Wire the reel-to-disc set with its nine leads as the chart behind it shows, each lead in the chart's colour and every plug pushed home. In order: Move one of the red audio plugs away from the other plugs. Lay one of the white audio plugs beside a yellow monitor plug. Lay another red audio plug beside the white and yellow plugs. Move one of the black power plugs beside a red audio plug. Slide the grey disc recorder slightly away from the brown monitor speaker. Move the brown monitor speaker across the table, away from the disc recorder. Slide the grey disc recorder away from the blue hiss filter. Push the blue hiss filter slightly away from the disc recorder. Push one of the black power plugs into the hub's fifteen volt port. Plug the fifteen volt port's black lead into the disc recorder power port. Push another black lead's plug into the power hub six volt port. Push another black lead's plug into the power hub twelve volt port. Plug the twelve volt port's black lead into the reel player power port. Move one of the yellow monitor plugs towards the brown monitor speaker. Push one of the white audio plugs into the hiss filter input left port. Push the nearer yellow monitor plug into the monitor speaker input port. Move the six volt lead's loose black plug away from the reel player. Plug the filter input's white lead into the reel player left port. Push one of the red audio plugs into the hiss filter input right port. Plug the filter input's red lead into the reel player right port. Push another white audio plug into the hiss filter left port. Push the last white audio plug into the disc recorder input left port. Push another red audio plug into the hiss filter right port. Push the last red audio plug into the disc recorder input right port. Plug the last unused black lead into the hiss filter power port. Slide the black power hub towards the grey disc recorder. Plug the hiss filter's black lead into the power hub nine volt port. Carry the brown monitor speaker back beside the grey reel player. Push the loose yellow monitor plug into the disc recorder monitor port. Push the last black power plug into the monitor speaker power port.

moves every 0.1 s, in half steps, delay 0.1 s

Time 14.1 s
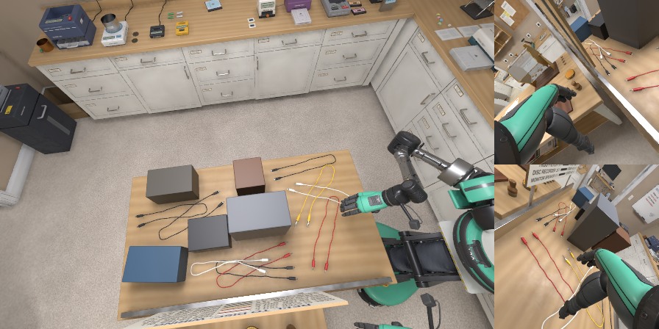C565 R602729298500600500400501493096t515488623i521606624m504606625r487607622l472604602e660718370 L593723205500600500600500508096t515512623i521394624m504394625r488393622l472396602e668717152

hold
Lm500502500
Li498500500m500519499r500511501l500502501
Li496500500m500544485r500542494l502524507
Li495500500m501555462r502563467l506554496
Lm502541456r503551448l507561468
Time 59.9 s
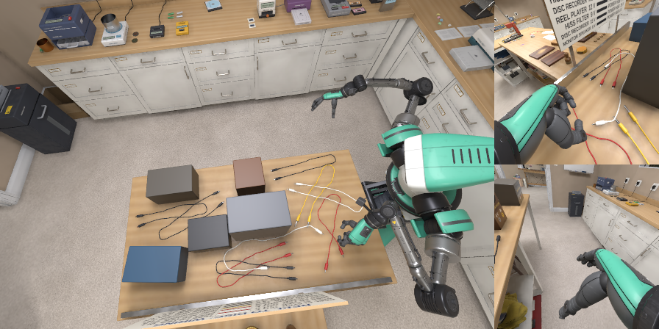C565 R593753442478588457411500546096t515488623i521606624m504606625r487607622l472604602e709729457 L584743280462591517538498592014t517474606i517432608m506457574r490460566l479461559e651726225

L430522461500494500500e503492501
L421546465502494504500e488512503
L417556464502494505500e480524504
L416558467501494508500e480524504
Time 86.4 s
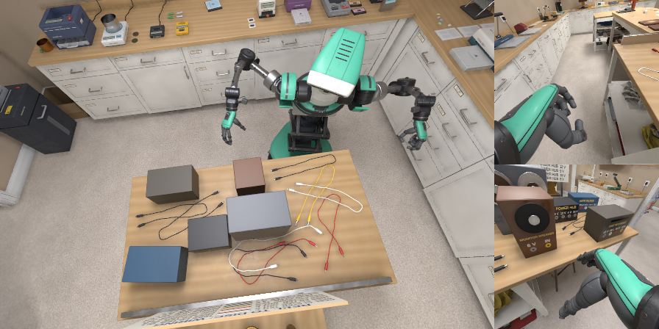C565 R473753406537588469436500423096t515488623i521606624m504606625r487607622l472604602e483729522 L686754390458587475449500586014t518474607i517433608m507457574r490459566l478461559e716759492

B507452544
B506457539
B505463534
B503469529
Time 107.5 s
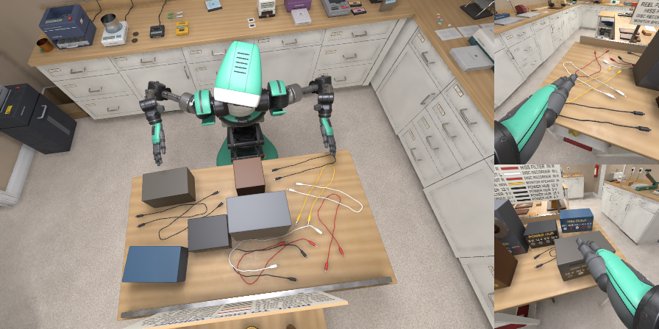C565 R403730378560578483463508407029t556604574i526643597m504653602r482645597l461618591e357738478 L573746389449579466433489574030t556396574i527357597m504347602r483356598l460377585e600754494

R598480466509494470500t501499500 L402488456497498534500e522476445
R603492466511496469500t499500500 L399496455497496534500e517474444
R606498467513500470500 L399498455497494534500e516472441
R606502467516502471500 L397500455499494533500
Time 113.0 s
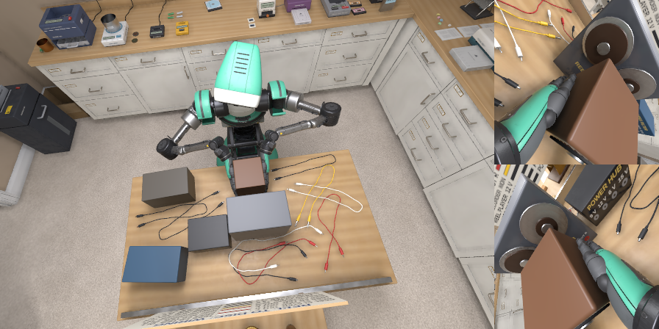C565 R490747345593526474464555425030t555604574i527644596m504655601r482646596l460624583e380757392 L493748345417527451445445563029t553395574i527356596m504346600r482354596l460377585e592730423

R526472510m501496505r501496505l500499502 L470470502t506503502i500504505r500504505
R525462513i501497503l501498504 L469460505m501505506l501502502
R527460517t503498501i502499502m502495505l501498503 L471456508t507504502l501500501
R528464518i502498502m502496505r502494507l501498503 L472462510t506504502i501505506m501506507r502505506
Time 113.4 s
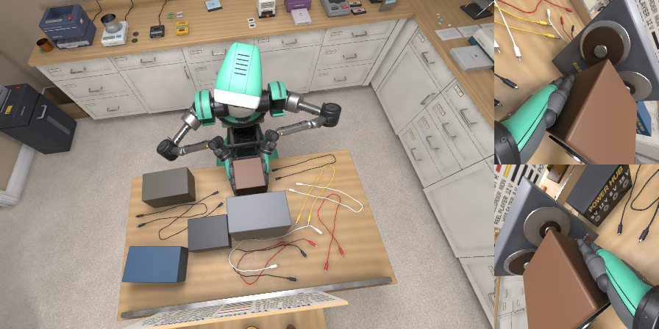C565 R490743344593526474464556426031t553605574i526645595m503656599r481647594l459625582e382756391 L492744344417526451446443562029t552395574i526355595m504345600r481354596l460377584e592730422

R527476517t504498501i501496504m502495505l501497503 L471472508t507504502m501506507l500502503
Rt505497501i501497503m502493507r502494507l501497503 Lt509505502i501506506m501506507r502506507l500503503
Rt505497501i501496504r502493507l501498503 L470484507t510505501i501505505
Rt505497501i501496505m502493508r502493508l501496505 Lt510505501m501506507
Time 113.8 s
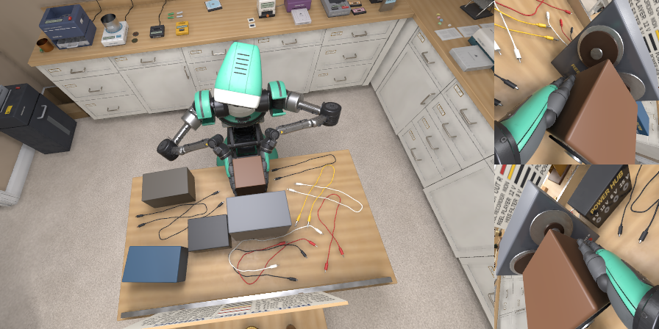C565 R490741344593526474463556426030t553605574i527644595m504655600r482647595l460625582e382755391 L492742344417526451446443562029t552395575i526356596m504346601r482354597l460377585e592729422

Rm502493507r502492509 Lt511505501i501505506l500502502
Rt504498501i501496505m502493508l501497504 Lt511506501m501506506l500502503
R528482518m502492508r501491509l501496504 L471480508i501506506m501505506
R526476519t505498501i501495505l501495505 L470474511t510505501m501506506r502505505
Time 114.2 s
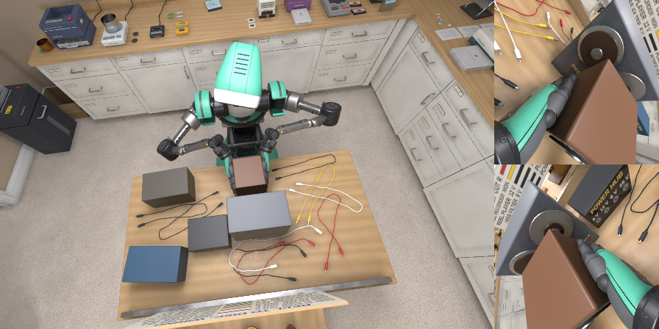C565 R490741344593527474463556426030t553605575i527644596m505654600r482647595l460625583e382755391 L492742344417526451446443562030t554396574i526356596m504346601r482354597l460377585e592729422

R528468523t506497501m501492509r501491509 L470466515t512506501i502506506l500502502
R526464526t507497501r502491509l501495505 L469462518t512506501m501507507r502506506l500501501
R526464526t506497501m502492509r502491510 L470464515l500502502
R528470523l501495505 L469468514t511506502
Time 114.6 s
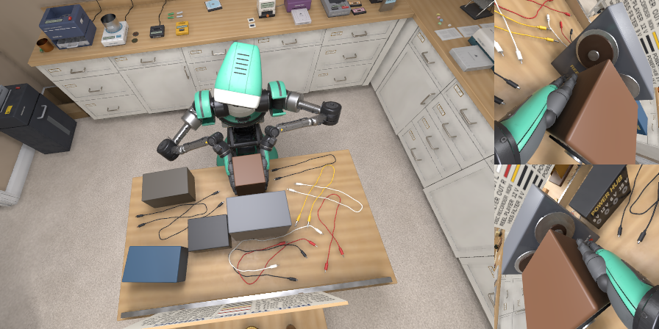C565 R489737345593527473462556426030t556603575i527643597m504654601r482646596l460623584e383753390 L492738346417526451445443562031t557397574i527356596m505346601r483355597l461377585e592727423

R528478518l501496505 Lr501506507l500503503
Rt505497500i501496504 Lt508504502
Rr503491509 Lt504503502i501506506
Rt504498500l501495506 Lt503503502m501507508r502507507
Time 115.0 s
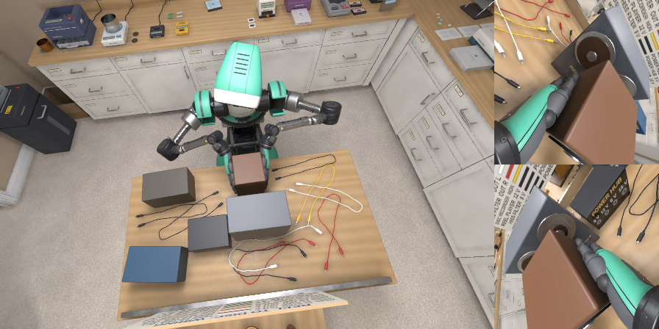C565 R489737346592527473462556426030t556603575i527643597m504654601r482646596l460624584e384753390 L492737346417526451445443562032t561398574i527356596m504346601r482355597l460377585e592727423

Ri500496505r502490510 Ll500502502
R528482518t507497500 Lt503503502i501506506
Rt504498500r502490510 Lt502502502i501506507m502507507
Rr503489510 Lt503503502m502506506
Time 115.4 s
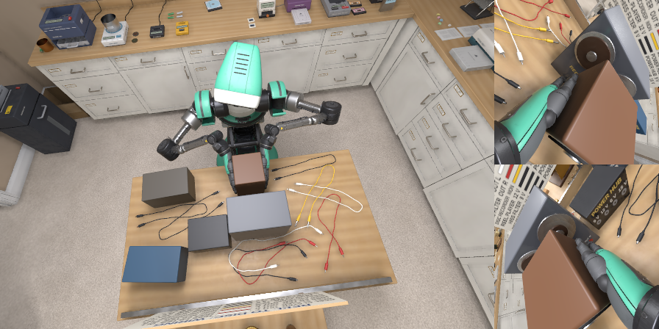C565 R489736346592527473462556426031t558603574i527643597m504654602r482646597l460624584e384753389 L492737346417527451445444562030t558397574i527357597m504346602r482355597l460378585e592727423

Rm502491509 Lt503502502i501505506m502506506 B500502500
Rt506498500i501496504r503489511 Lt502502502m502507507 B500504500
Rr503489511 Li502505505l501502502 B500506500
Rt503499501l501494506 Lt502502502 B500507500
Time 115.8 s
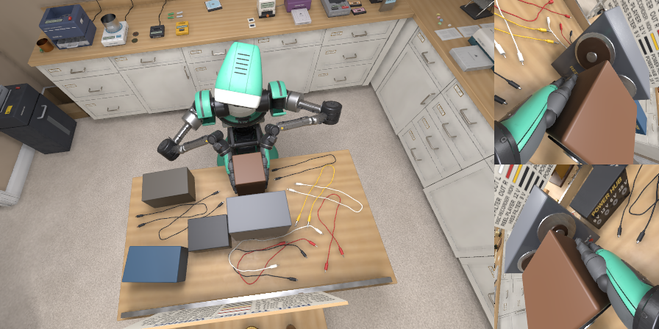C565 R490737346592527473462556426031t559603574i527643597m504654602r482645597l460624584e384753390 L493737346417527451445444562030t557397574i526357597m504347602r482355597l460378585e592727423

Rt499500501 L471484508t502502502m502507507 B500508500
Ri501496504l502494506 Lr503506506l501501502 B500509499
Rt498500501r503489511 Lr503506507 B500510499
Rt498500501 Lm503507507l501502503 B500510500
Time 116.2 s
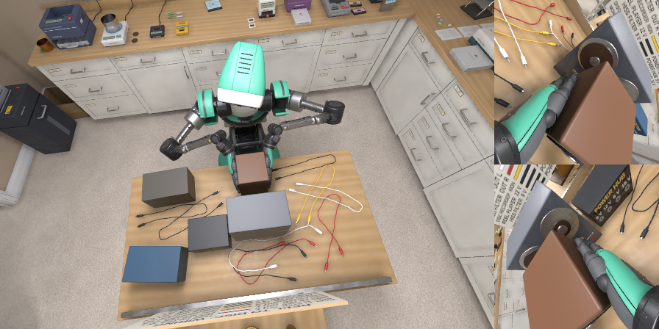C565 R494737346592527473462556426030t557603574i526643597m504653602r482645597l459623585e388753390 L497737347417527451445444562030t556396575i526356597m504346601r482355597l460377585e597727423

Rt500499500i501497504 B500510500
Rt501499500 Li503506506l501502502 B500511500
Rt502499500 Lm502507508 B500511499
Rt501500500i501497503l502494506 Lt503502501 B500509500
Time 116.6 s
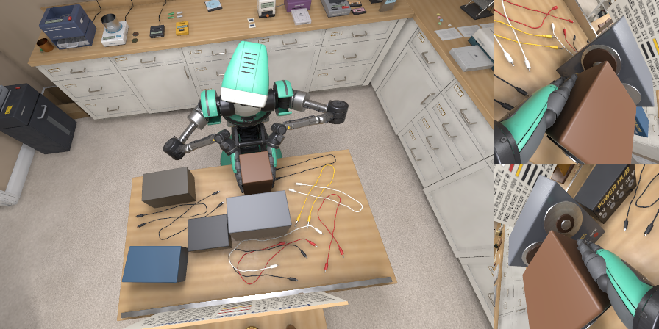C565 R499737347592527473462555426029t553604574i527643597m504653602r482645597l460623585e393753391 L502737347417527451445444562030t556396575i527357597m504346601r482355597l460377585e601727424

Rt502500500i501498502 Lr502506506 B500508500
Rt501500500 B500508500
Rt503498501i501497503l503494506 Ll501502503 B501507499
Rl503494507 Lt503502501r502507507 B501505500
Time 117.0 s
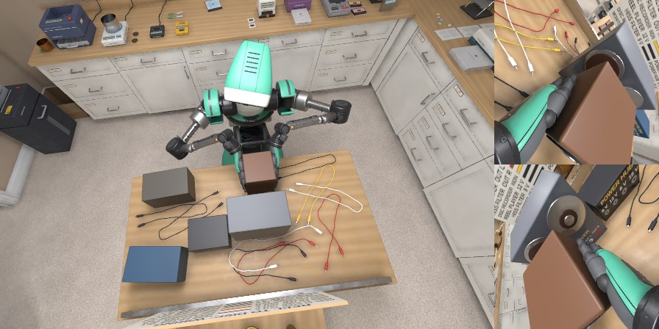C565 R501736347592528473462556426029t554605574i526644597m504653602r482645597l460622585e395753391 L504737347417527451445444562030t556396574i527357597m505346601r483354597l460377584e603727424

Rl503495506 Lm502508508
Ll501503503
Rt503499500 Lr502507508l501504504 B500501500
Rm502492508l502495506 Lm501508508l501503503 B499503500
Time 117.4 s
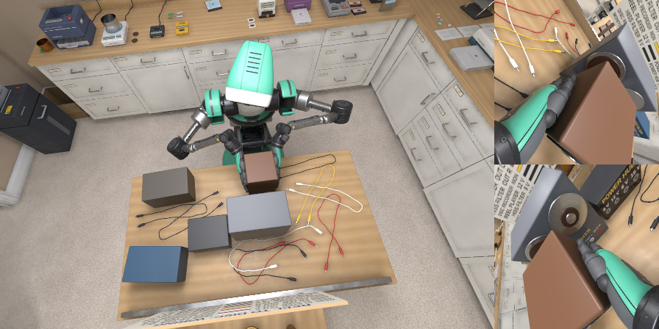C565 R502737347592528473462556426029t554604575i527643597m505653602r482645598l461623586e397753391 L505737347417527451445444562029t555396574i527357597m505346602r483355597l461377585e605727424

Lr501507508l500502502 B500504500
Rt503498500l501495505 B500505500
Rl501495506 Li501505506r501507507 B500507500
B500508499
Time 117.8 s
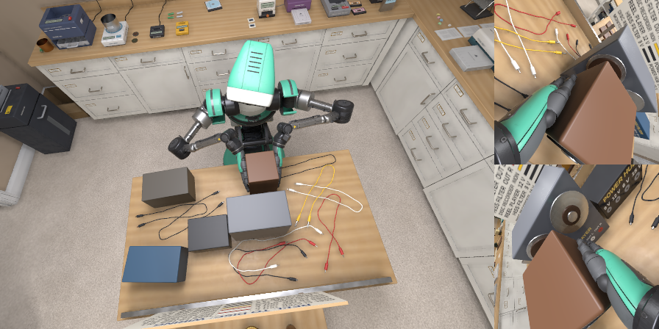C565 R504737348592528473462556426029t553605574i527643597m505653602r483645597l460623586e398752391 L507737348417527451445444562029t555396574i527357597m505346602r483355597l460377585e606727424

Rt505498501l501495505 Lm501508508 B500509499
Rt507497501 Lt504503502i501505505 B500510500
Li502504505r501508507 B500510500
Rt503498500 Lr501508508 B500510500
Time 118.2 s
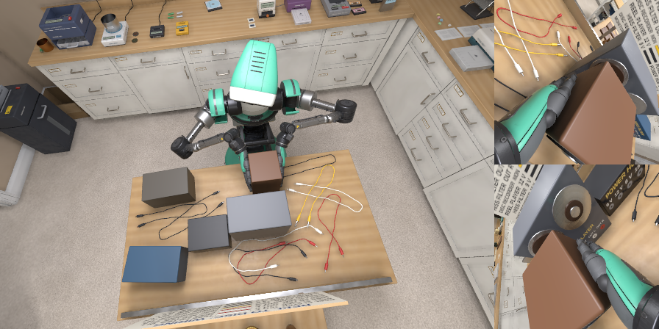C565 R508737348592528473462556426029t555604574i527643597m505653602r482644598l460622586e402752392 L511737348417527451445444562030t555396575i527356597m505346601r483355597l460377585e610727425

Rm502493507r503490510 Lt505503501l500503503 B500511499
Ri500498502l501496503 Li501505505r501509509 B500511499
Rl501496503 Lt505502501m501508509r501508509 B500510500
Rt505498500r503491509l501497502 Lt504502501l501503504 B500508500
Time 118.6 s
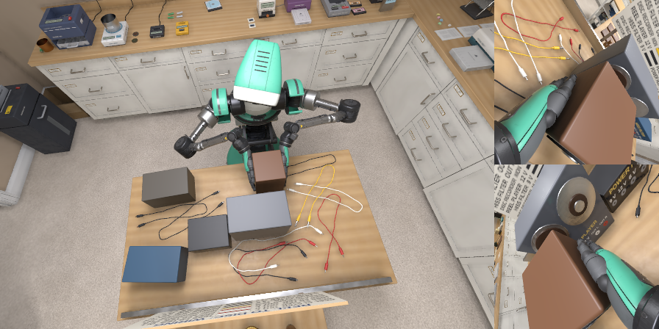C565 R512737349592528473461556426029t553604574i527643597m505653603r482644598l460622587e406752393 L515737349417527451445444562030t555396575i527356597m505347602r482355597l460377585e614727425

Rt503499500l501498501 Li501505504 B500507500
Rm502494506l501499500 Lt505503501 B500506500
Rt501500500l501499499 Lm501508508l501503503 B500505500
Rt502499500l501500498 Li501506506r502508508
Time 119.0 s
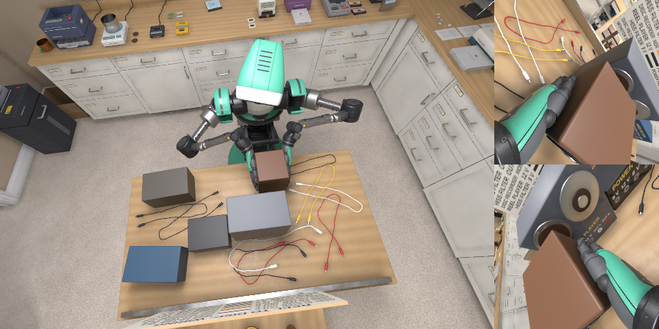C565 R515736349592528473462556426029t553604574i527643597m505653602r482645597l460623585e410752393 L518737349417527451445444562029t554396574i527357597m504346602r482355597l460377586e618727425

Rt500500501l500500498 Lt505502501i501506506
Ri500498503r503490510l500500498 Lt504502501 B500501500
Rm502493508l500499501 Lt505503501i501506506l501502502 B500503500
Rt499500500 Lt506503501m502508508 B500504500
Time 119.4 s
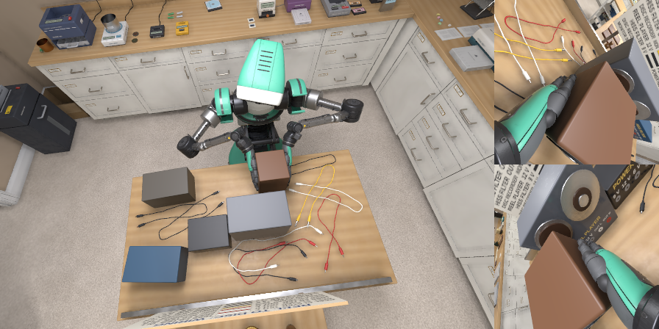C565 R515736349592527473462556426030t552605574i526644596m504654600r482646596l460624582e410752393 L518738349417527451445444562028t554395574i527357597m504347602r482355598l460378586e618727425

Ri501498503m502492509l500498503 Lt507504501 B500506500
Rm502491509r504488512 Lt507503501i501506507l501502503 B500507500
Rt500500501i502498502l500498503 Lt507504501 B501508499
Ri502497503m502491509r504488512l500498503 Lt507503501l500501502 B501509499
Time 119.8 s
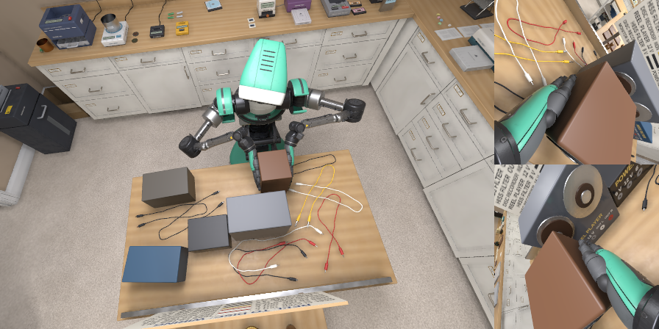C565 R518736349592527473462556426029t550606574i526645596m504654601r482646596l460624582e412753393 L521738349417527451446444562029t554396574i527357597m504347602r482355598l460378586e620727426

Ri502497503m503491510r504487512l500498504 Lt507504501i501505505m502508507 B500510500
Rr504487512 Ll501503503 B500510500
Rt501499501i502497503l501498502 Ll501505505 B500511500
Ri503498502r504488512l501497503 Lt507503500m502509509r502508507l501504504 B500511499
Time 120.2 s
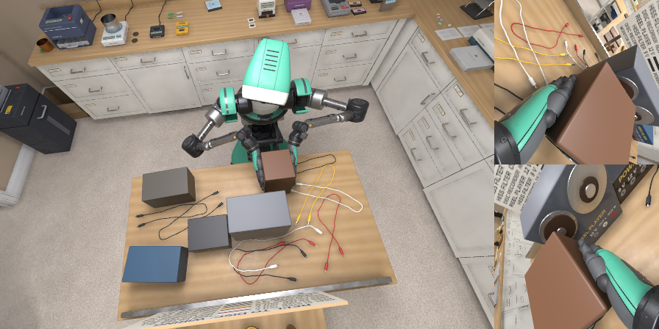C565 R522736350592527473462556426028t551606574i526644597m504654602r482645597l459624584e416753394 L525738350417527451445444562029t554396575i527357597m504347601r482355597l460377586e624727426

Rt502499500i503498501m503492508r504487512 Lt508504500l500501501 B500510500
Ri503498501r504488512 Lm502509509 B500509500
Ri503498501l501497503 Lt509504500r502509508 B500509500
Rt503498500i503498500m503492508r503488512l501497504 Lt510505501i501505506m502509510 B500507499
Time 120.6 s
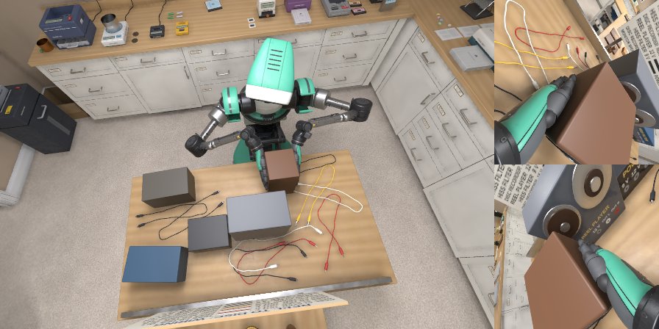C565 R526736350592528472461556427028t551605574i526643597m504653602r483645597l460623584e420752394 L529738350417527451445444562029t555396574i527357597m505347602r483356597l460377585e628727426

Ri503499499 Lr502508508 B500506500
Rt502499501i503500498 Lr501508508 B500504500
Ri501498500 Lt508504501m501508508l501502501 B500503500
Lt506503501i501504505
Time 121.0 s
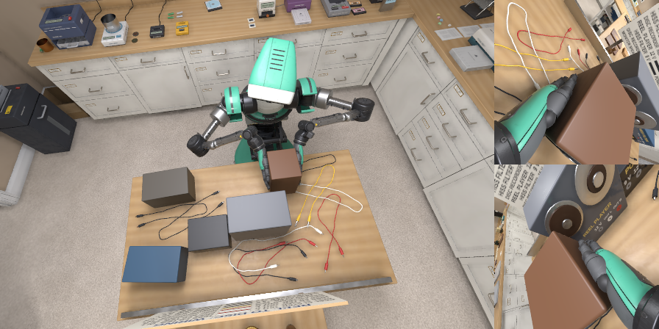C565 R528736350592528473461556426028t550605574i529643595m505654602r483645597l460623585e423752395 L531738350417527451446444562030t557397574i527357597m505347602r483356597l460377585e631727426

Rt501499500i499499501m502491508 Lt505503501 B500501500
Rt501499500i498501500r503487512 Lt503502501i501505506r501508509l500500501 B500502500
Ri498500501 Lt502501501i501508508l500500501 B500504500
Rt502499500m502490510 Lt502501501i501505504 B500506500
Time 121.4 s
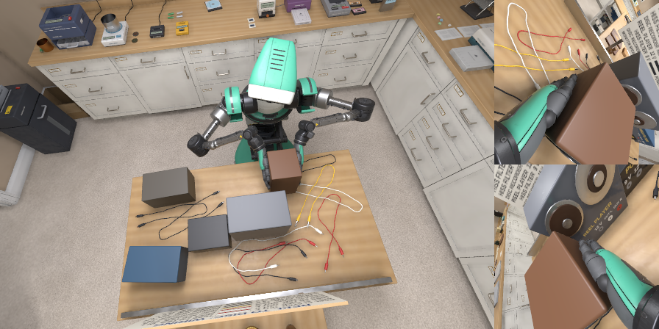C565 R529736350592527473462556426028t548606574i528643595m504653601r482645597l460623585e423752395 L532738350417527451446444562030t556397574i527356597m504347602r482355597l460377584e632727427

Rt502500500i499499502l501496504 Lt500500501i501508507r501507508l500502503 B500508500
Ri499499502 Lt496499501i502504504 B500509499
Ri499499503 Ll500502502 B500509499
Rt503499500i499499502l502496505 Lr503507508 B500510500
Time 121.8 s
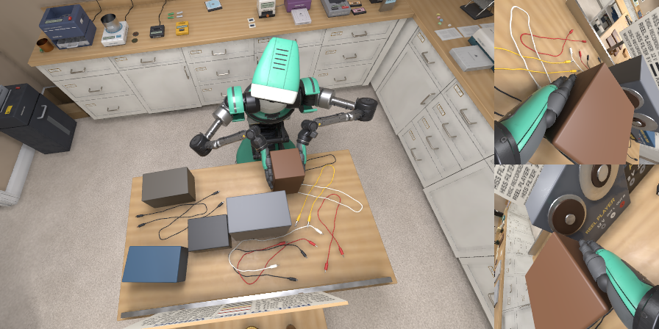C565 R532737351592528472461555426027t549606574i527644596m504653601r482645597l459623584e426753395 L535737351417527452446443562029t553395574i526356596m503346602r481355597l460377585e635727427

Rt503498500m503490510r504486513 Lt500501501r503507507l501501501 B500510500
Ri499499501 Li503505505m504509509r504506507l501502502 B500511500
Rm503490511l502495505 Lt502502501 B500511500
Rl502495505 Lt501501501 B500510499
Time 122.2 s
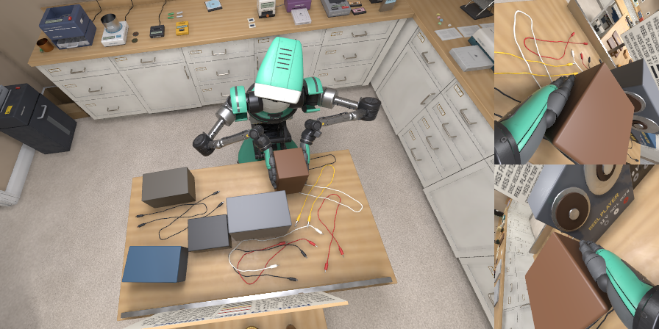C565 R536737351592527473461555426028t548606574i527644597m504653602r482645597l460623585e430753396 L539737351417527452446444562028t551395574i526356596m503346601r481355597l460377585e639727427

Rt503499501m502491510l502495505 Lt503502501r504507508 B500509499
Rt504499501 Lt502502501m504509509r504507507 B500508500
Rt503500500l502495506 Li502505506 B500507500
Rm502490510 Lt502501501m503509509 B500505500
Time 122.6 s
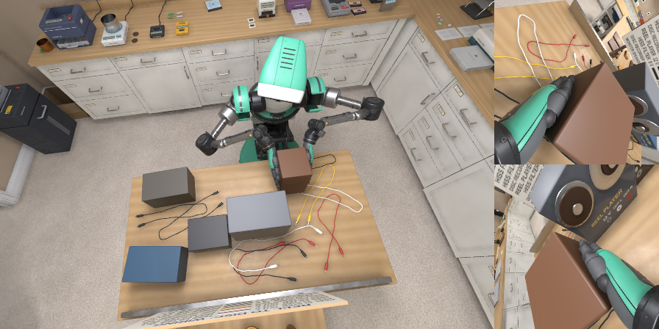C565 R540736352592528472461555426028t549606574i526644597m504654602r482645597l460623585e434753396 L543737352417527452446444562028t550395574i527357597m505347602r482355598l460377585e643727427

Rt502499500i500499502m503489510 Lt502501501 B500504500
hold
Rt500499500i501499501m503491509 Lt501501501i502504505r503506506 B500501500
Rt501500500i500498501m503491509 Lt501501501i502504504r503506506l500501501 B501502500
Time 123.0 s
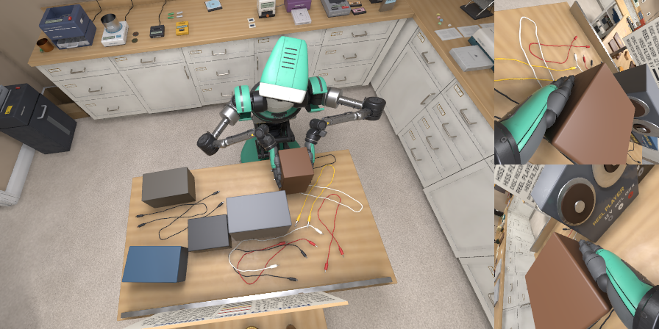C565 R541736352592528472461555426028t549606574i526644597m504653602r482645597l460623585e436752397 L544738352417527452445444562028t550395574i527357597m505347602r482355598l460378586e644727428

Rt501500500i500495505 Li502505505r503506505 B501503500
Li502505504r503505504 B500505500
Ri501499500 Lr503504503 B500506500
Ri501500499 Li502504503m502508508r503503502 B500508499
